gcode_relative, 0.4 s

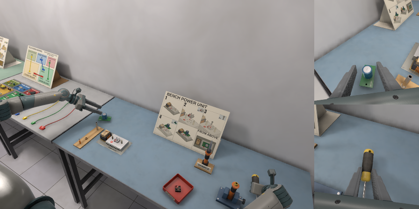R 729 -774 51, 64 7 -77, 10 -99 -1, 27. L 845 273 92, 52 -63 -58, -76 -64 1, 59. Base. Camera -15 -508 938, 76 31 -58, 41 -91 5

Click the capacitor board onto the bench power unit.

T1 G91 G1 X0.0 Y-0.7 Z-18.8 A0.0 B0.0 C0.0 S16.9
T2 G91 G1 X14.8 Y-15.0 Z-31.6 A0.0 B0.1 C0.4 S58.6
